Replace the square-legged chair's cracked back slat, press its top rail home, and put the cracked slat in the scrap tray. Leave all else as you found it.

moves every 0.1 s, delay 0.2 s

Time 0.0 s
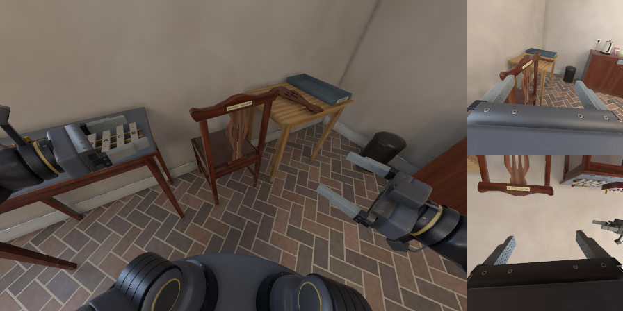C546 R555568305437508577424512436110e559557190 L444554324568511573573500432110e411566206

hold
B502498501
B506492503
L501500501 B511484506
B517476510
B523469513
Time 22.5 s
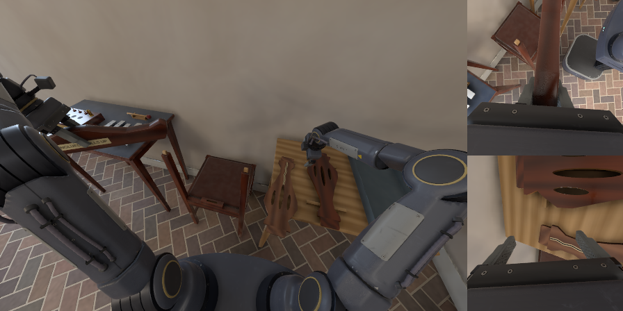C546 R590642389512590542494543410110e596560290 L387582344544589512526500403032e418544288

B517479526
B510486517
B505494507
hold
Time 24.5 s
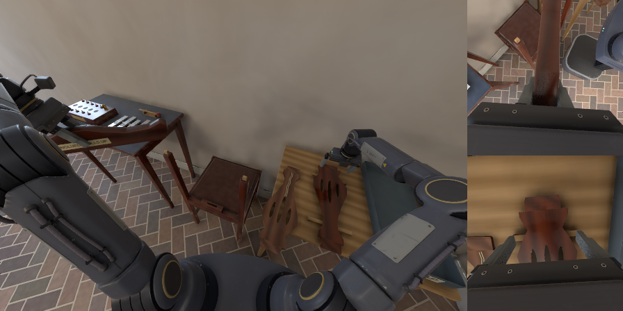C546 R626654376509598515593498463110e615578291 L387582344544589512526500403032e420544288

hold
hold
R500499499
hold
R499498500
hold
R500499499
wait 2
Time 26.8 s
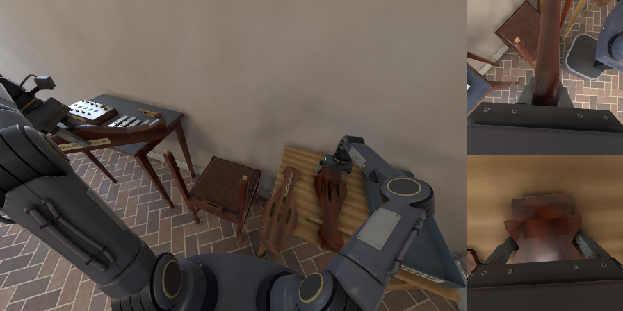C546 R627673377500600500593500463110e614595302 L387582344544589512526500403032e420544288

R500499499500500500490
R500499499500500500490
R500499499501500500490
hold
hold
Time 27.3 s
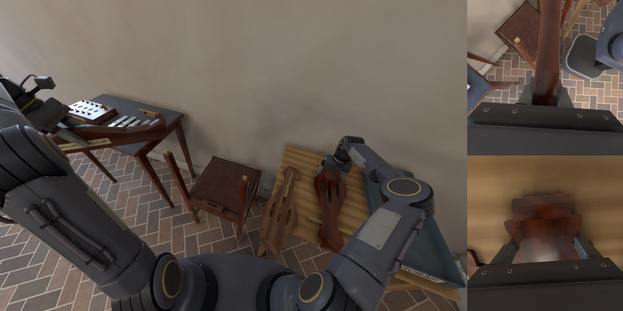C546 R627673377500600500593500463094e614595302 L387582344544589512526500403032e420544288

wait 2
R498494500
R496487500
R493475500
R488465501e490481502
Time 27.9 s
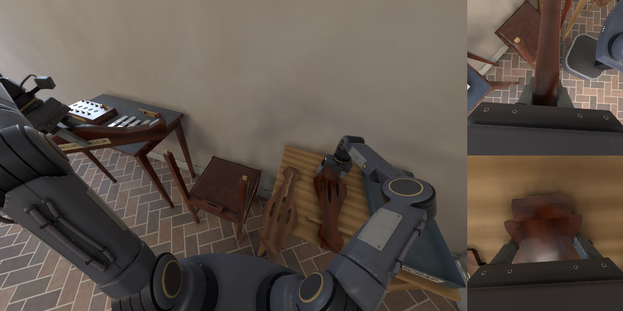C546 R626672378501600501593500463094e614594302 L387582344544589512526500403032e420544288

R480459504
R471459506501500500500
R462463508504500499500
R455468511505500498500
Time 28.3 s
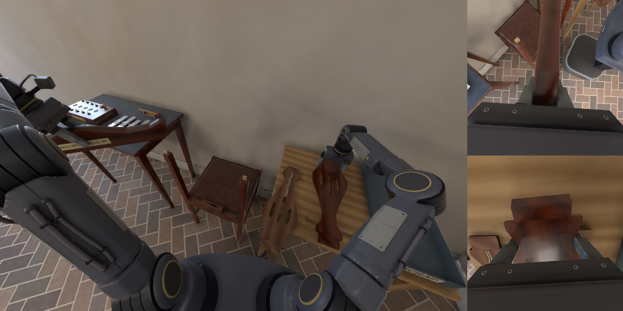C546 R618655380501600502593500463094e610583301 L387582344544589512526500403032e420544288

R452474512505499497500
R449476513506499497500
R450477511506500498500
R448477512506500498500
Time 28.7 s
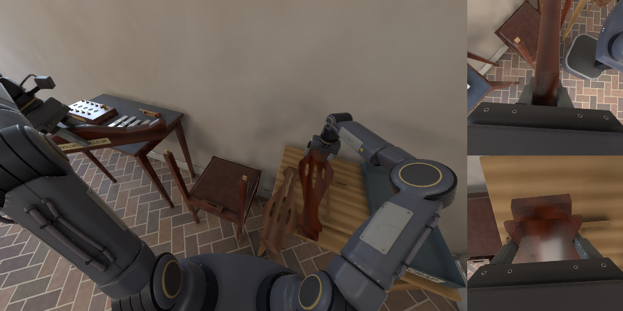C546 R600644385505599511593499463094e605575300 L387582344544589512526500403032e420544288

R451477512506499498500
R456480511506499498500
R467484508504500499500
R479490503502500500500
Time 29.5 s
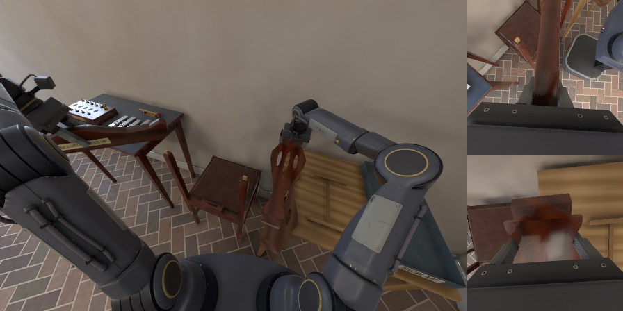C546 R569631393510596526593500463094e592567304 L387582344544589512526500403032e420544288

hold
R501499498
R502500498
hold
R501499498
hold
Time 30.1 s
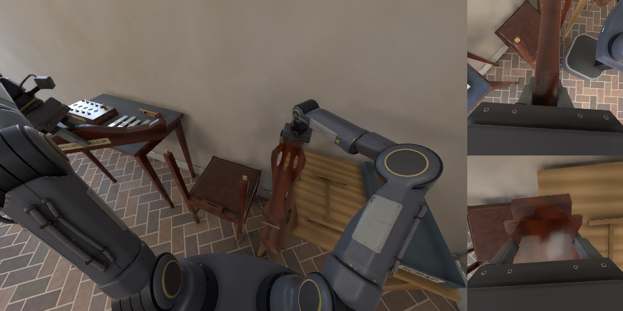C546 R570631392510596526593500463094e592567304 L387582344544589512526500403032e420544288

R500498498499500500500
hold
B497504496
B492512488
B487520478
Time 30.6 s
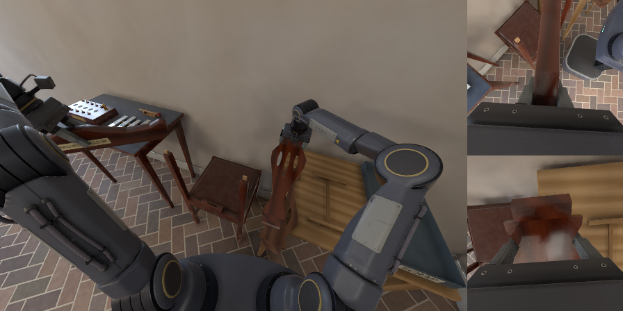C546 R570631392510596526593500463094e592567304 L387582344544589512526500403032e420544287

B482527470
B477535463
B473542456
B471546451
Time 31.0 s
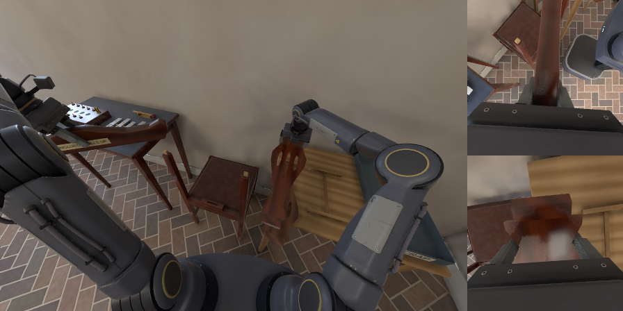C546 R570631392510596526593500463094e592567304 L387582344544589512526500403032e420544287

B468550447
B466554443
B465557440
B465558439
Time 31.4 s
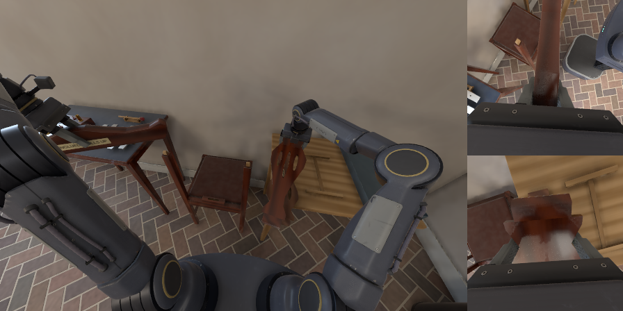C546 R570631392510596526593500463094e594567308 L387582344544589512526500403032e422544287

B465556441
B465555441
B467552444
B470548449
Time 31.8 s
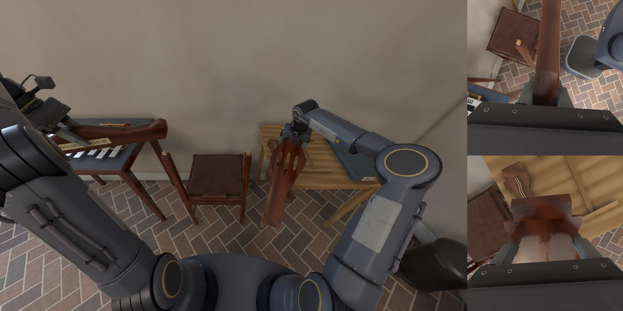C546 R570631392510596526593500463094e594567308 L387582344544589512526500403032e422544288

B473543455
B477537461
B480530467
B485522476
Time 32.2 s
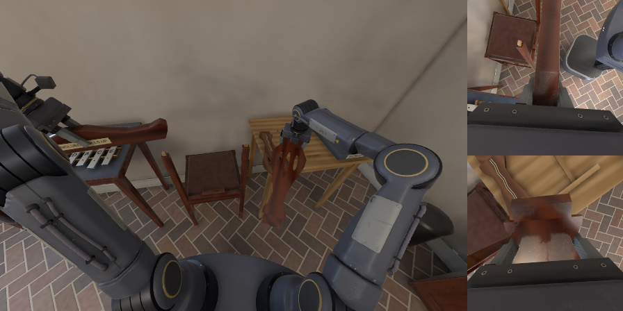C546 R570631393511596526593500463094e593567305 L387582344544589512526500403032e421544288

B491514485
hold
hold
hold
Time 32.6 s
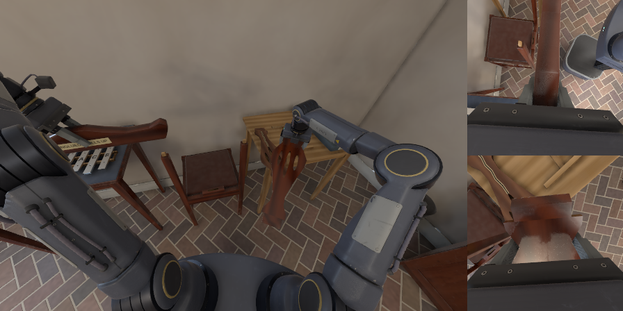C546 R570631393511596526593500463094e593567305 L387582344544589512526500403032e421544288

hold
hold
hold
hold
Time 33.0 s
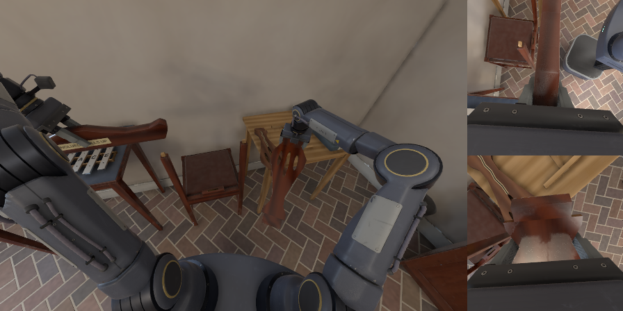C546 R570631392511596526593500463094e592567304 L387582344544589512526500403032e420544288

R492496498502499499500
R482494497506497498500
R467490495511494497500
R453487494515492495500
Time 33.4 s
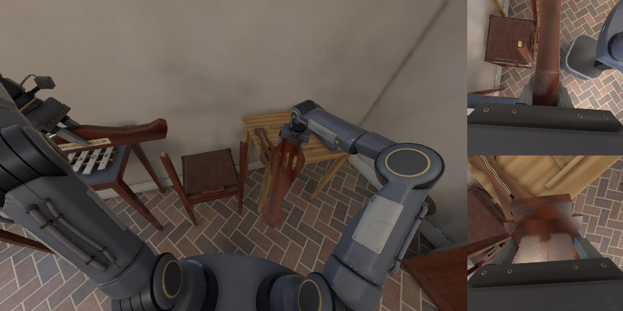C546 R566630392512594531593500465094e592565303 L387582344544589512526500403032e420544288

R445485494517492495500
R441486495518491495500
R441488495518490496500
R440490495519490497500
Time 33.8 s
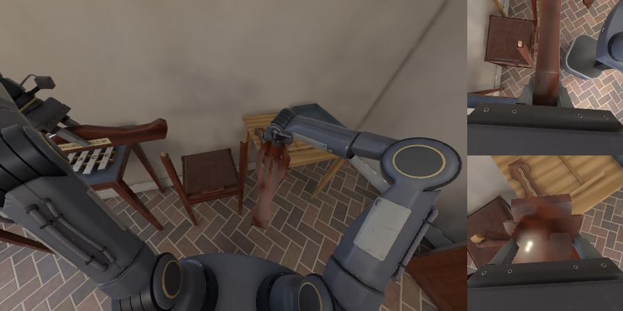C546 R543625390514581557597500476094e584556299 L387582344544589512526500403032e420544288

R440492496519491497500
R439494497518490498500e470503516
R439497498518490499500e470509520
R439500499519490500500e466514523
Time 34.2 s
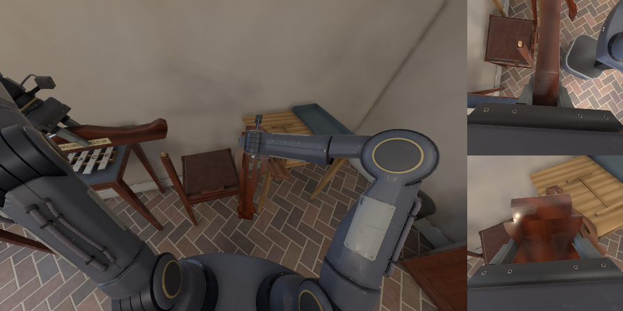C546 R516621389507560580600500491094e572554303 L387582344544589512526500403032e421544288

R440503501519490500500e463519525
R440505503519489501500e461525526
R440509506520488502500e460532527
R444512508519489502500e459537525
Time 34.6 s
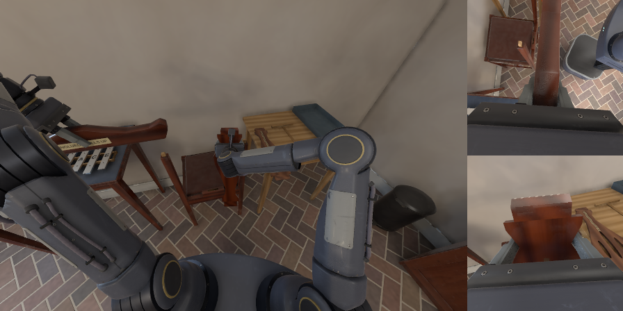C546 R491623390495536593600501505094e560559311 L387582344544589512526500403032e421544288

R454517510516491502500e465539522
R464522511512492502500
R481519510507495501500
R495512507
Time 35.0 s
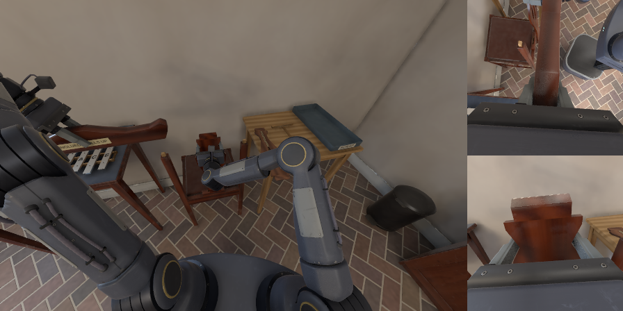C546 R466631394477507597597501523094e540579323 L387582344544589512526500403032e421544287

R501505504
hold
R502499500501500500500
hold
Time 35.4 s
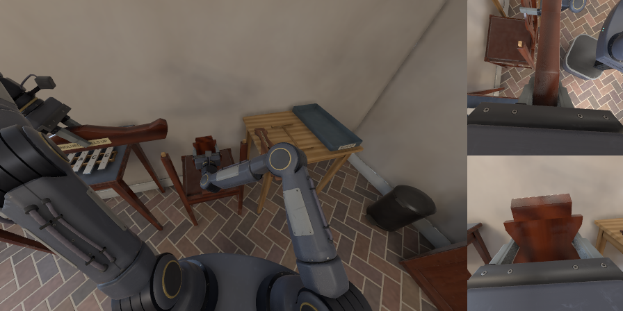C546 R464635396476505597597500524094e538583324 L387582344544589512526500403032e421544287

hold
hold
R502498499501501500500
R501499499
R501502500
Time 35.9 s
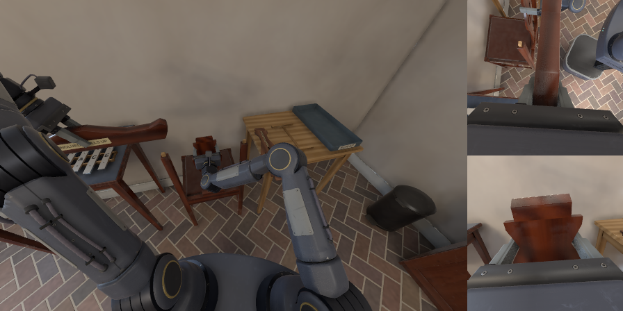C546 R464635396476505597597500524094e538583324 L387582344544589512526500403032e421544287

R501504500500499500500
R501505500
R501504499
R501504499
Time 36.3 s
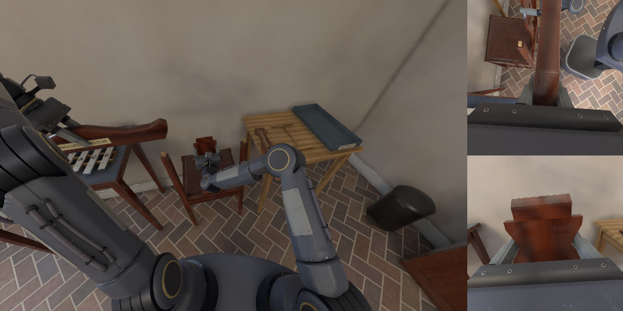C546 R464636396476504597597500524094e537584325 L387582344544589512526500403032e421544287

R501504499
R501504499
R501504499
R501503499
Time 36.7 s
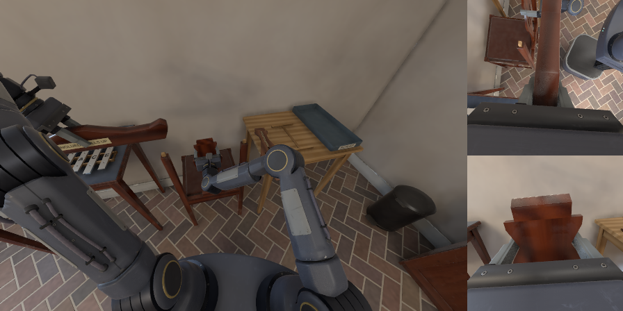C546 R464639396476504597597500524094e537586325 L387582344544589512526500403032e421544287

R501501499
hold
hold
hold
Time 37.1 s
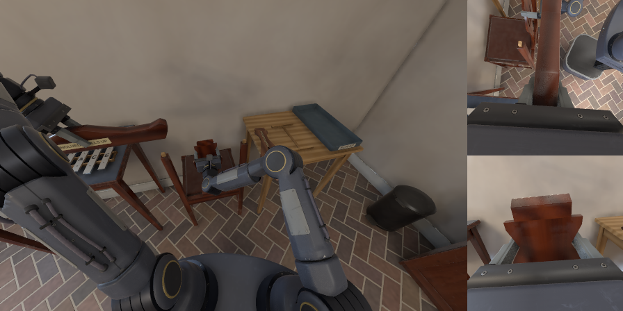C546 R464641396476504597597500524094e536587326 L387582344544589512526500403032e421544287

hold
hold
R501497499
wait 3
R500506499
R500513499
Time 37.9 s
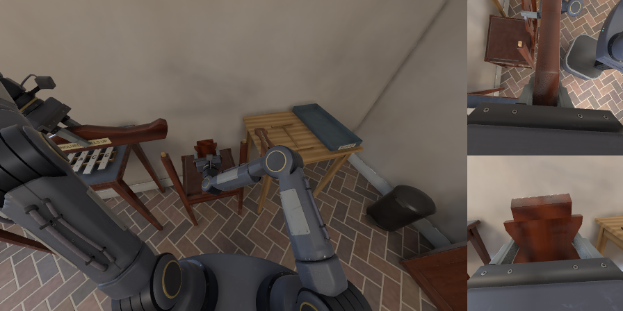C546 R464641396476504597597500524094e536587326 L387582344544589512526500403032e421544287

R500515499
R501513499500500500516
R501508498
hold
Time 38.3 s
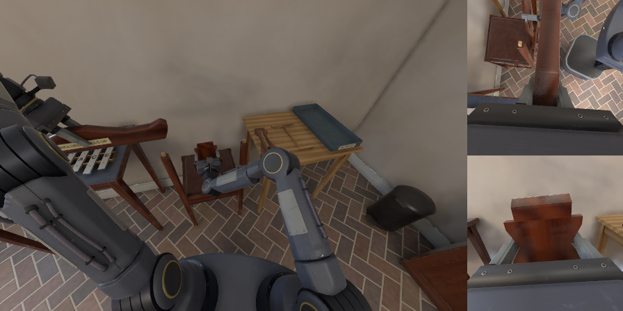C546 R464645396476504597597500524094e535590327 L387582344544589512526500403032e421544287

hold
hold
hold
R502499496 L503498499
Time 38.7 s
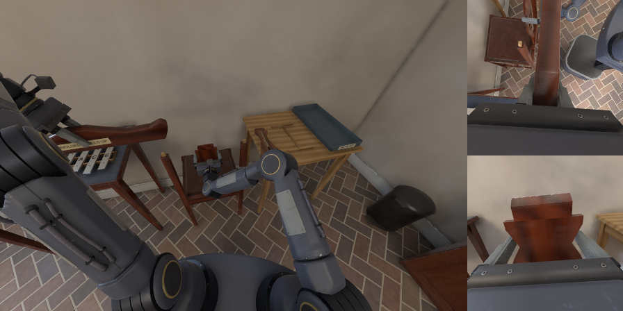C546 R464648396476504597597500524110e534592327 L387582344544589512526500403032e421544288

R506498481 L511501504
R512496463500501500500 L522504511
R522495454499507500500e505489497 L535508519
R533495454496515500500 L544512524
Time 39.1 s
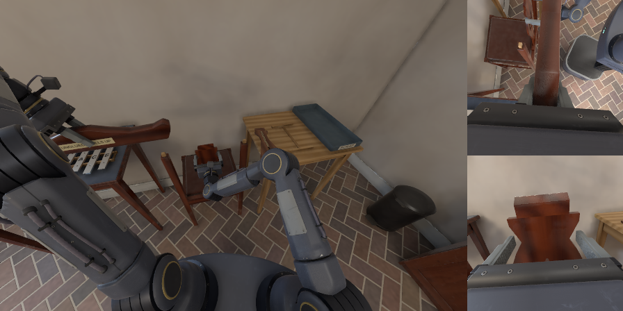C546 R465648391476505597597500524110e535590327 L390583346544589512526500404032e422543287

R544496465489526500500 L548514526
R551498476483535501500 L548514526
R553500482480539503500 L548514527
R550501485479539506500e505491497 L547513526
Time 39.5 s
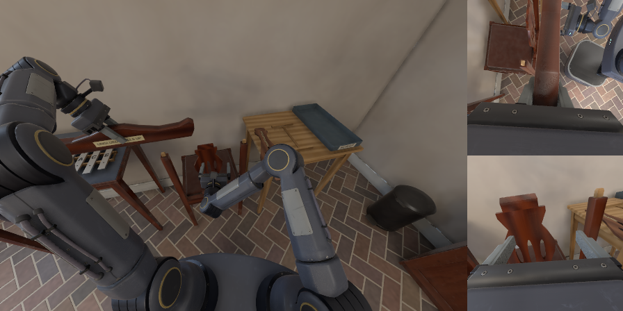C546 R481646374504516599600501496110e536585325 L409590357544589512526500404032e427540285

R549502487479539509500e502480491 L549514527
R547501488482539512500e504477490 L548513526501501500500
R545500488484539515500e511482493 L547513526
R543500488486540517500e522492499 L548514527500501500500
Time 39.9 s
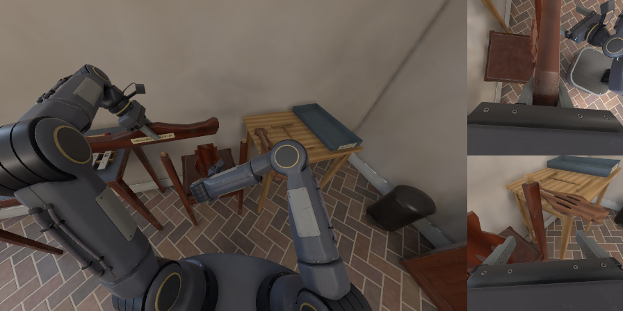C546 R502647368551546572581500442110e538579323 L430597370544589511526500403032e432540289

R541501491489539518500e529497501 L548515527
R539502493492538519500e531495499 L547515526
R537501494495538521500e537496498 L543518524
R536502497498538521500 L538522521
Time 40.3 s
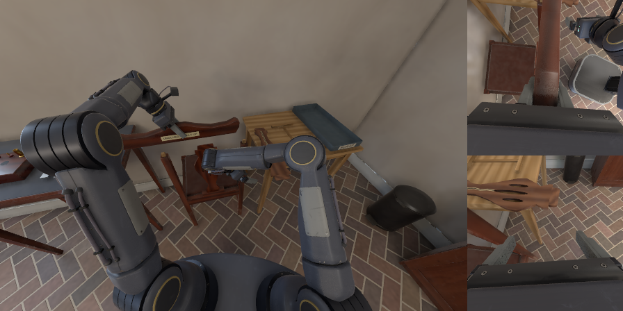C546 R523648364564575519527501404110e550573321 L453606383544589511525499403032e441544300

R534503501501538521500 L529525516
R532503504504538521500 L520525512
R531503508507538519500 L512519507
R530504513509538518500 L506511502
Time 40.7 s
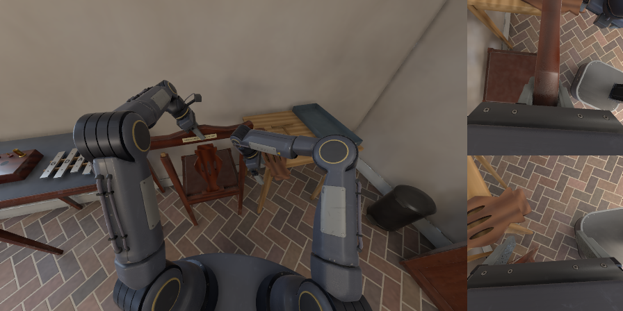C546 R536649364542590490476501403110e565573320 L466616391544589511525500403032e446547306

R530507518512537516500 L502504500
R530509523515537514500
R530511529517537512500
R528512532518536509500
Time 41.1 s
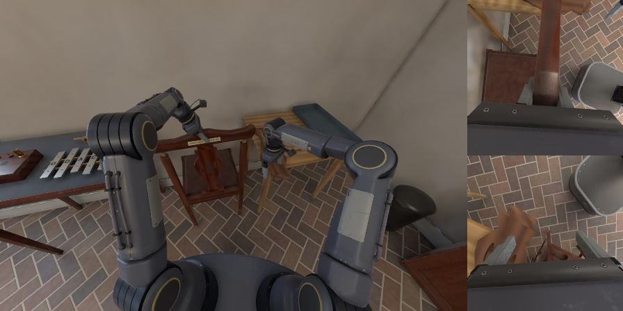C546 R549652372509599491425501433110e583573314 L468621393544589511525500403032e447549310

R523512529515529504500
R517510522512520499500
R509505513507511498500
hold
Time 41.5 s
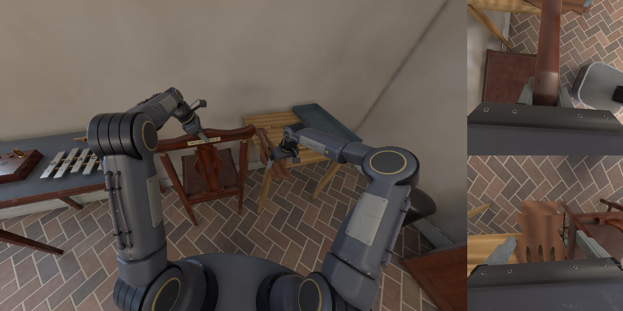C546 R560657385499599513403502477110e593574309 L468621393544589511525500403032e447549310

hold
hold
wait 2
R499500499 L499497499
hold
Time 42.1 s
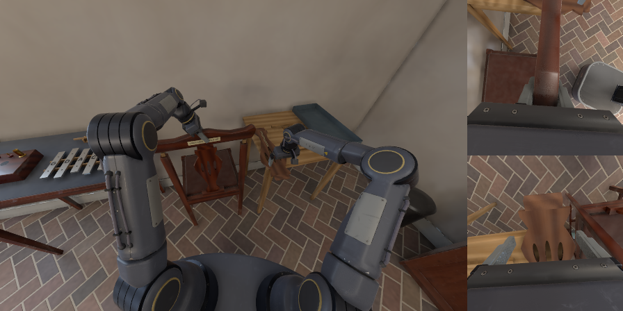C546 R562658387501599517402504483110e592574310 L468621393544589511525500403032e447549310

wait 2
L499499499
L499501499
L499503499
L499504498
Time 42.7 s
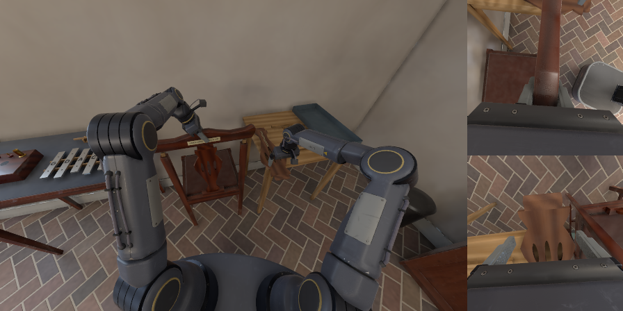C546 R561658387501599517402504483110e592574310 L468621393544589511525500403032e447550310

L500504498
R500499499501500500500 L500503499
L500503499
L500503499
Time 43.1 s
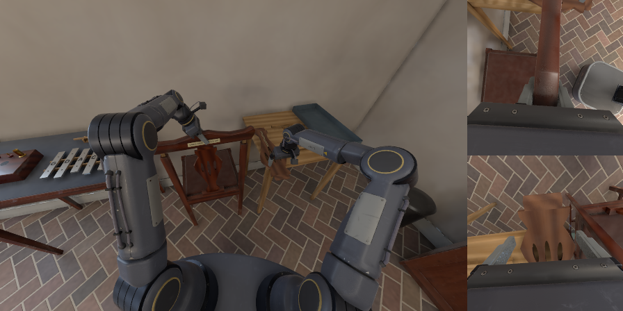C546 R562658387501599517402504483110e592574310 L468623393544589511525500403032e447550310

L500503498
L499503498
L499503499
L499504499
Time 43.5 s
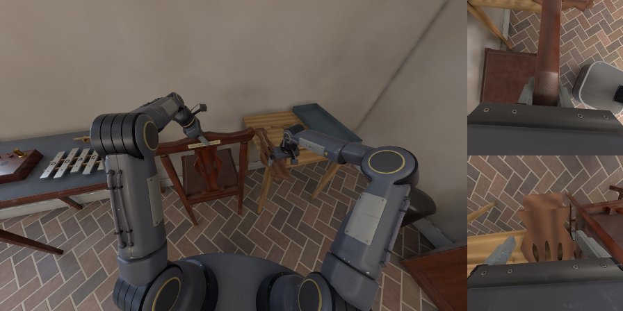C546 R562658387501598517402504483110e592574309 L468626393544589511525500403032e447550311

L499504499
L499503499
L499503498
L499504498
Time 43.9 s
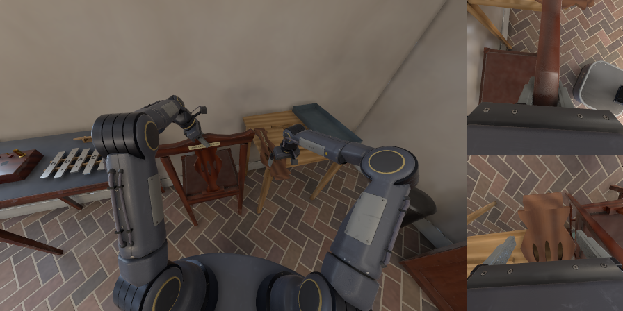C546 R562658387501598517402504483110e592574309 L468629393544589511525500403032e447551312

L499504499
L499505499
L499508499
L499510499
